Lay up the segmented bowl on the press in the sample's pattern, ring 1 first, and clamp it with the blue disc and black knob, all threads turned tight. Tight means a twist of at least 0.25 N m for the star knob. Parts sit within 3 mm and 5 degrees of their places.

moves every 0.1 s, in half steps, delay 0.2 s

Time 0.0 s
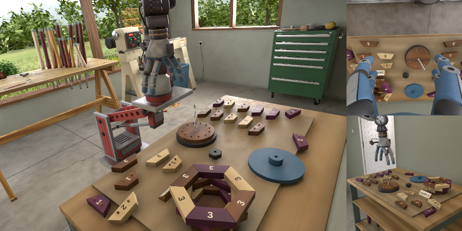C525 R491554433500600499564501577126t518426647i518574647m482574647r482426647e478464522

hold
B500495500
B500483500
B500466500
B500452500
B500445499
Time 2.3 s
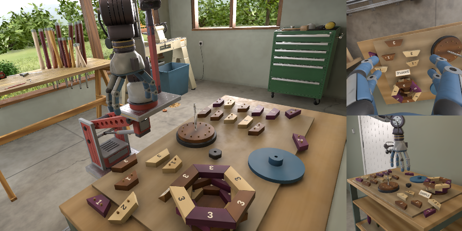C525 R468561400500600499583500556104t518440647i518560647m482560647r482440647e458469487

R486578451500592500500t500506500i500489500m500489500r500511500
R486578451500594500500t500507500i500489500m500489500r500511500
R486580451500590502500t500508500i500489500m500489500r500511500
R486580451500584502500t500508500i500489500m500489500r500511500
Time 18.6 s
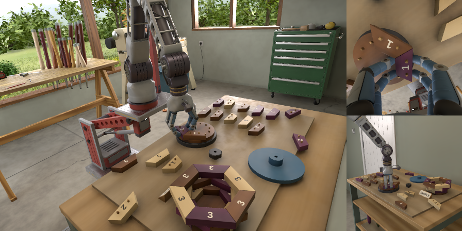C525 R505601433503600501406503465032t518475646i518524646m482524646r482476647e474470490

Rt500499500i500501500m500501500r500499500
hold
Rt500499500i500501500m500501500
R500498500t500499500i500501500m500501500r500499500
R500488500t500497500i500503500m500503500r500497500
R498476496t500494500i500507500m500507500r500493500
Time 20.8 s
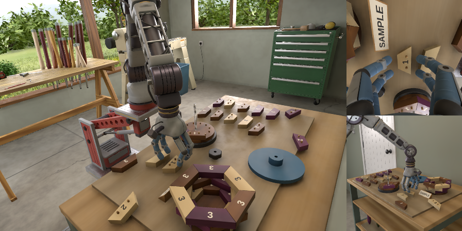C525 R496601392500600500418500557051t518466646i518534646m482534646r482466647e473485466

hold
R498514498t500503500i500497500m500497500r500504500
R496528498t500507500i500493500m500493500r500507500
R496534498t500510500i500490500m500490500r500505500
R498528500t500505500i500495500m500495500r500505500
R500518498t500504500i500495500m500495500r500505500
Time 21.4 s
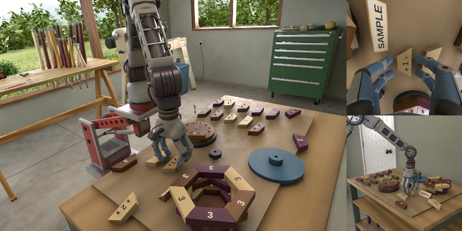C525 R495605391500600500417500556043t518471646i518530646m482530647r482471647e474487464

Rt500503499i500496499m500496499r500506499
Rt500507498i500491497m500491497r500510497
Rt500509497i500487496m500487496r500513496
hold
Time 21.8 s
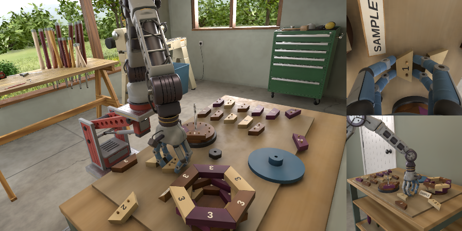C525 R495608391500600500417500556033t518476646i518525646m482524646r482475647e474488463

R500498502
R502482502500498500500
R506464504500490500500
R515454515500466500500
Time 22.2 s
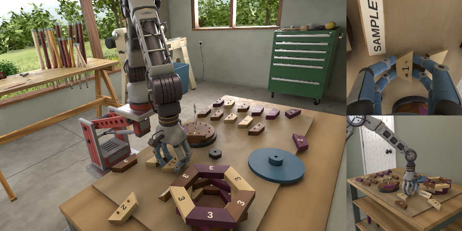C525 R495607391500600500417500556031t518476646i518524646m482523646r482476646e474488463

R527456525500440500500
R537462532500420500500
R538468534500412500500
R536474534502408500500
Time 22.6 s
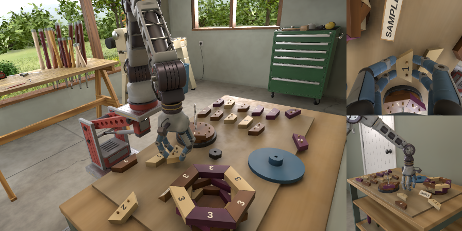C525 R500598396500600500402500522031t518476646i518524646m482523646r482476646e475483469

R537478532502408500500
R535484532502408498500
R533484532502408498500
R533486530502406498500
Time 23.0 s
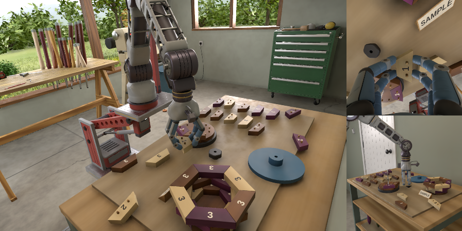C525 R508593403500600500410500457031t518476646i518524646m482523646r482476646e478479475

R533486530500406498500
R533486530500408498500
R533488532502408500500
R533490532502406500500
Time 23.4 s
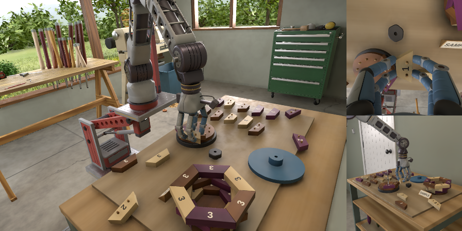C525 R515590409500600500456500410031t518476646i518524646m482523646r482476646e480477480

R534490534502406498500
R536492534502408498500
R536494538502410498500
R536498540500414498500
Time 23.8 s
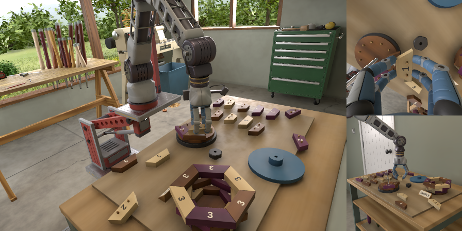C525 R522588416499600501521501402031t518476646i518524646m482523646r482476646e482475483

R536504542500422498500
R530514539502436500500
R520522535502452500500
R507526522500474500500
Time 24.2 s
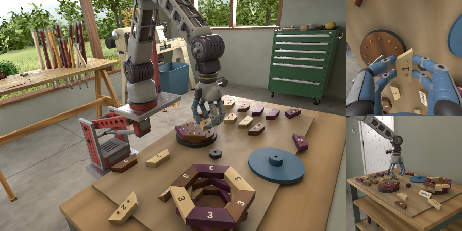C525 R529589424499600501569501428031t518476646i518524646m482523646r482476646e485474487

R499522514
R496514506
hold
hold
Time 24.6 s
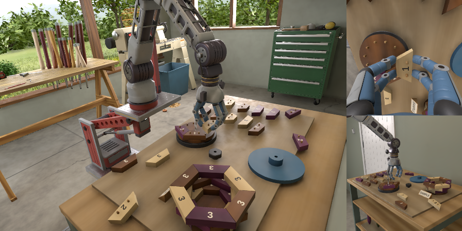C525 R530594428499600501577501437031t518476646i518524646m482523646r482476646e486475488

R500500500
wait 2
R498504502500498498500
R496510504500496498500
R494514506
R496514504
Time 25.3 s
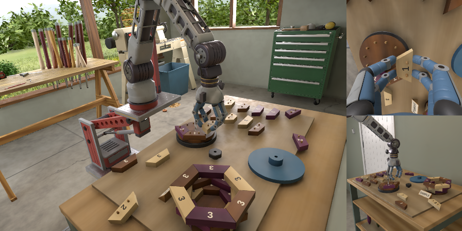C525 R529595428500600501578501437031t518476646i518524646m482523646r482476646e486475488

R496514502
R498516502
R500514502
R500512500
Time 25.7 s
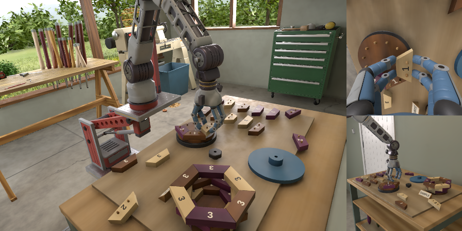C525 R529598429500600501578501438031t518476646i518524646m482523646r482476646e487475487

R500512500
R500510500
hold
hold
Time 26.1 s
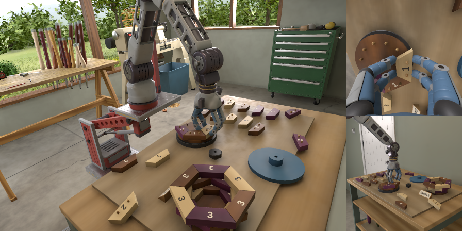C525 R528600429500600501578501438031t518476646i518524646m482523646r482476646e487476486

Rt500504499i500494499m500495499r500506499
Rt500501500i500499500m500499500r500501500
Rt500499500i500501500m500501500r500499500
R500500500
Rt500499500i500501500m500501500r500499500
R500498500t500499500i500501500m500501500
R502486498t500495500i500505500m500505500r500495500
R508474498t500492500i500508500m500508500r500493500
R528466495500502500500
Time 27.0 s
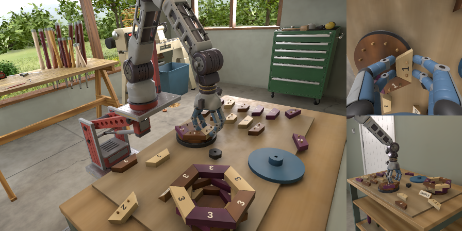C525 R528600429500600501578501438036t518474646i518526646m482526646r482474646e487476486

R556466497500504500500r500496500
R592470504500506500500
R619478516500508500500
R633486528500512500500
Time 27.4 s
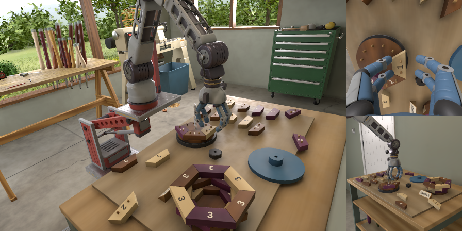C525 R537593428500600501577501436051t518466646i518533646m482533646r482467646e491476488

R636490537500514500500
R636496545498514500500m500501500
R636500551498516500500
R633502556500516498500
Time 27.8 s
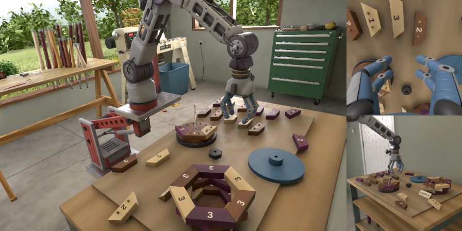C525 R564590434499600501571501430051t518466646i518534646m482533646r482466646e505483489

R631506560500516498500
R627508564500516498500
R625512570500514498500
R621516574500512498500
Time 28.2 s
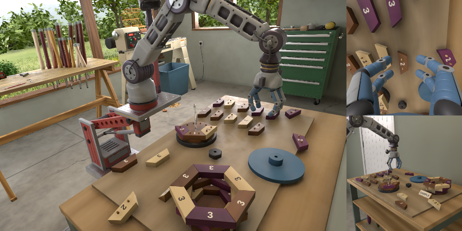C525 R592591446499600500563501422051t518466646i518534646m482534646r482466646e521494493

R616522578500512500500
R601528573500510500500
R579534564500508498500
R548532544
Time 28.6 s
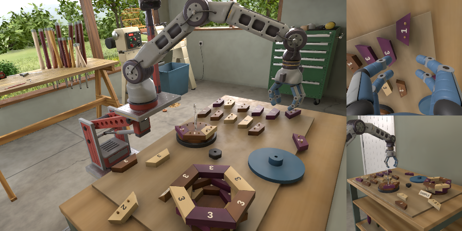C525 R617594461499600500555501417051t518466646i518534646m482534646r482466646e536508498

R523530525
R506518508
R502508502
hold
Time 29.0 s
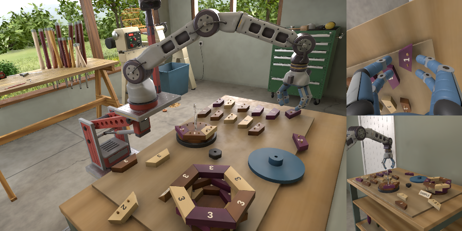C525 R626601469500600500553500415051t518466646i518534646m482534646r482466646e540514501

hold
hold
R504506498t500501500i500499500m500499500r500501500
R506514498t500505500i500495500m500496500r500505500
R506526498t500508500i500492500m500492500r500508500
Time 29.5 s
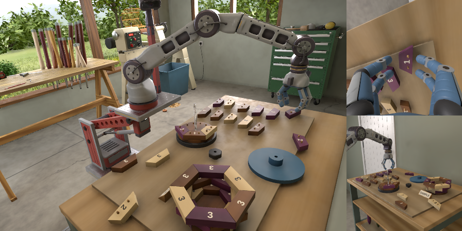C525 R626601469500600500553500415051t518466646i518534646m482534646r482467646e541514501

R504530498498502500500t500504500i500495500m500490500r500505500
R504528498t500504500i500496500m500496500r500505500
R502522500500500500500t500504500i500496500m500496500r500504500
R500514500t500501500i500498500m500499500r500502500
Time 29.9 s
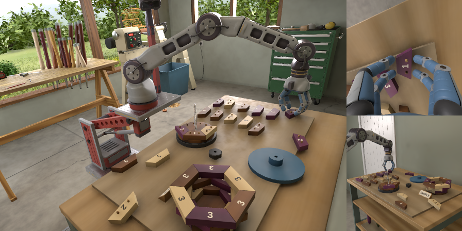C525 R627607469500600500552500415038t518473646i518527646m482525646r482473646e542518501

Rt500504499i500494499m500493499r500507498
Rt500507498i500489497m500488497r500512497
R500496500t500508498i500488497m500487497r500513497
R498484500r500512497
R492468498500498500500i500490497
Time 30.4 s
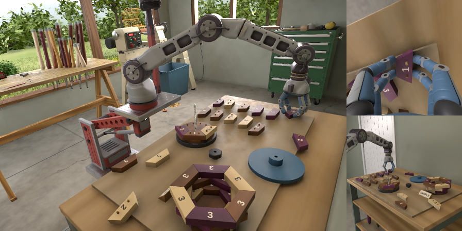C525 R627609469500600500553500415032t518476646i518524646m482523646r482476646e543518500

R466458490500490500500r500512496
R435454481500480500500
R403454471500466500500
R383460466500456500500
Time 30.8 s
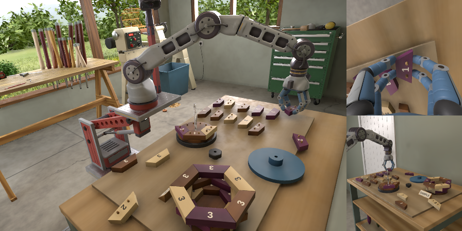C525 R622602468500600500557500418031t518476646i518524646m482523646r482476646e537509500

R373466466500446502500
R369470466500440502500
R370474464500436502500
R370476462500434502500
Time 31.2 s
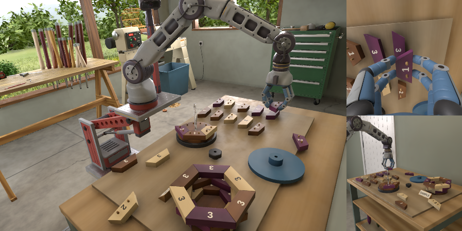C525 R598594461500600500581500441031t518476646i518524646m482523646r482476646e520490499

R370480462502432502500
R370482464502432502500
R370488464500436502500
R372492464500440502500
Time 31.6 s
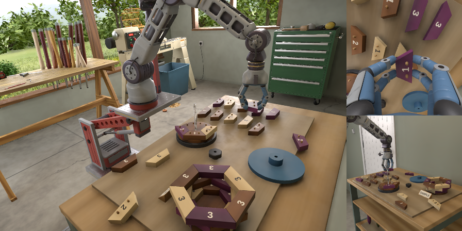C525 R571590453500600500599500484031t518476646i518524646m482523646r482476646e502477499

R378498464500450502500
R389504469500460502500
R411516474500470502500
R433522479500480502500
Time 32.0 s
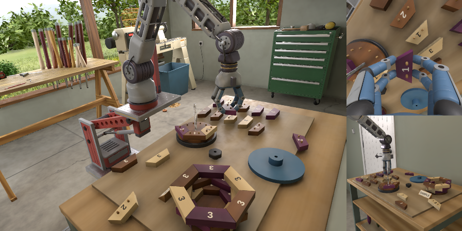C525 R545589446500600499597500524031t518476646i518524646m482523646r482476646e488470499

R459526488
R478520493
R492514498
hold
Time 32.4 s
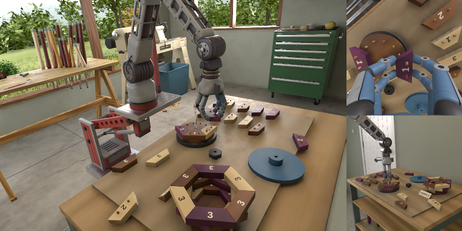C525 R532593443499600499594501535031t518476646i518524646m482523646r482476646e485470497

hold
hold
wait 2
R498506500500498500500
R494512500
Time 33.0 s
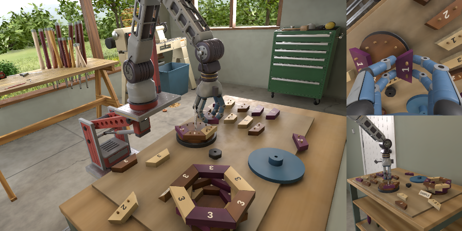C525 R532594443499600499594501535031t518476646i518524646m482523646r482476646e486470496

R492516498
R494514498
R496514498
R498514500
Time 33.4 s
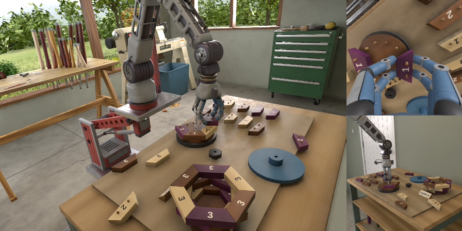C525 R531597442499600499593502536031t518476646i518524646m482523646r482476646e486471495

R500514500
R500512500
R500512500
R500510500
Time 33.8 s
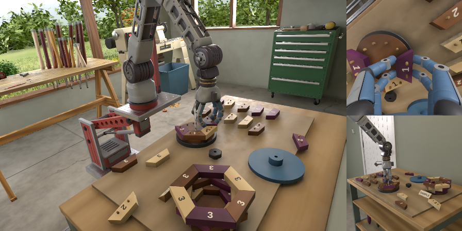C525 R530600442499600499593502536031t518476646i518524646m482523646r482476646e487472494

hold
hold
Rt500505499i500493498m500491497r500509498
R500500500t500502499i500498499m500497499r500503499
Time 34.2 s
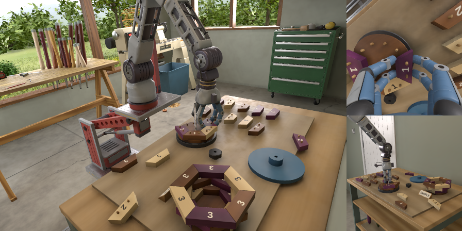C525 R530601442499600499593501536034t518475646i518525646m482524646r482475646e487472493

Rt500499500i500501500m500501500r500499500
hold
Rt500499500i500501500m500501500
R500498500t500499500m500501500r500499500
R502488500t500497500i500503500m500503500r500497500
R506474502t500494500i500507500m500507500r500493500
R519464515500506500500t500493500i500507500m500508500r500493500
R537462532500514500500
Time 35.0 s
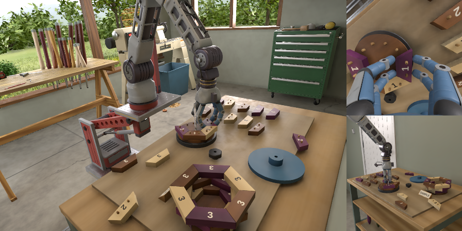C525 R531599442499600499593501536041t518471646i518528646m482528646r482471646e487472495

R561466557500528500500i500503500
R578474576500542500500
R592484588500554500500
R594492595500562498500
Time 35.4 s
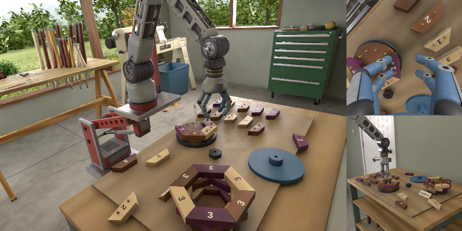C525 R542592453499600499598502518051t518466646i518533646m482533646r482467646e489470502

R595500597500566498500
R595504597500568498500
R593514597502564498500
R590520594502558498500
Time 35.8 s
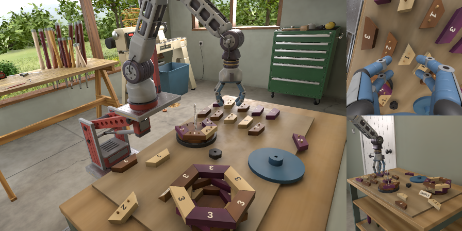C525 R562591473499600499596501472051t518466646i518533646m482534646r482466646e498471509

R578530580500544500500
R563538563500532500500
R536538538
R517532517500506498500
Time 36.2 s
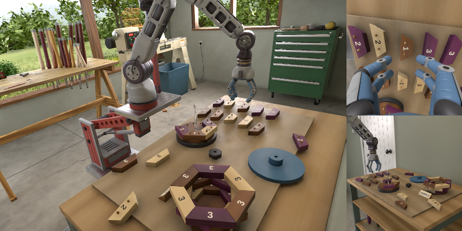C525 R579597489499600500582501442051t518466646i518533646m482534646r482466646e509476514

R504520506
hold
hold
hold
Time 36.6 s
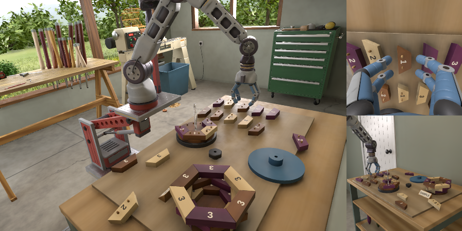C525 R581601492500600500580500440051t518466646i518533646m482534646r482466646e512479514

hold
R500514496t500503500i500497500m500497500r500503500
R500530496502500498500t500506500i500494500m500493500r500507500
R500538496t500509500i500491500m500490500r500510500
R498532498t500502500i500497500m500496500r500504500
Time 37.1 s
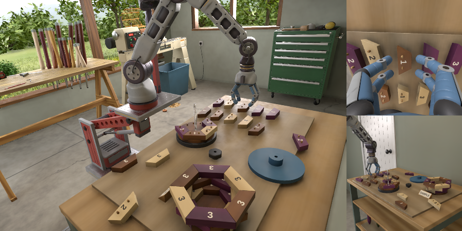C525 R581604491500600500580500440046t518469646i518531646m482531646r482469646e514480514

R500520500t500506499i500491499m500491498r500509498
Rt500502500i500499500m500499500r500501500
Rt500499500i500501500
Rt500502499i500497499m500495499r500505499
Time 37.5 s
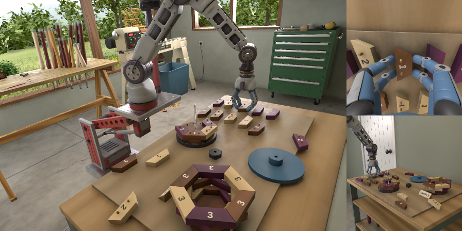C525 R581608491501600501580500440034t518475646i518525646m482525646r482475646e516481513

Rt500506498i500491498m500490497r500511497
R500498500t500508498i500488497m500487496r500513496
R498484498m500488497
R490466494500502500500
R467452480500512500500
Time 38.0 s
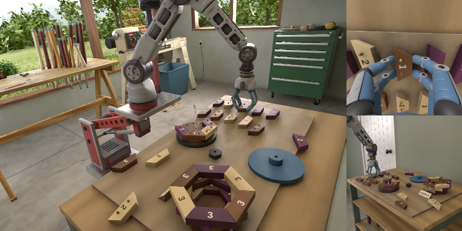C525 R581608491500600501580500440032t518476646i518523645m482524646r482476646e515481513

R440446463500526500500
R412448446500544502500
R393454437498558502500
R383462430498566502500
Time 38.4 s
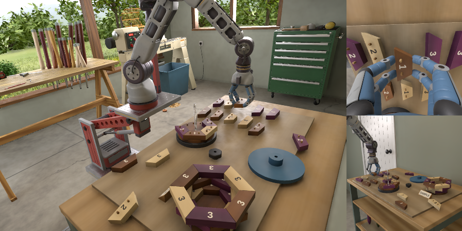C525 R572598486501600501572500431032t518476646i518523645m482524646r482476646e503473512

R381466430498570500500
R383474428500572502500
R383480428500570502500
R389490429498562502500
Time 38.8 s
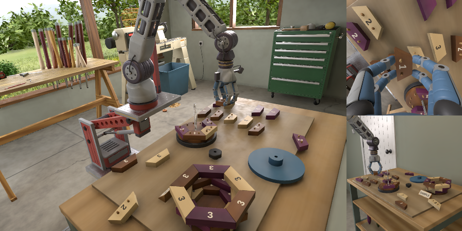C525 R548591472501600500532499405032t518476646i518523645m482524646r482476646e486466511

R397498433498552502500
R421514442500536502500
R442524453500522500500
R467528468498510500500
